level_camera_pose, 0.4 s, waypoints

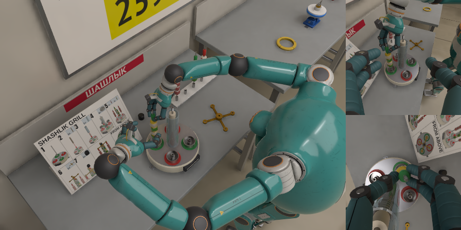R -79 1055 783, -35 92 -15, -51 -6 86, 9, tips 0 -15 145, 12 13 147, -12 11 147. L -92 883 589, 38 47 80, 90 0 -43, 73, tips 0 45 146, 12 -44 147, -12 -44 147. Base. Camera 1334, 0 80 60, 100 0 0
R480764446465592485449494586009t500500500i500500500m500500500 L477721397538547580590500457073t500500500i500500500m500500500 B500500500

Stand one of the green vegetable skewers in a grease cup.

R480764446464592485449494586024t500491500i500510500m500510500
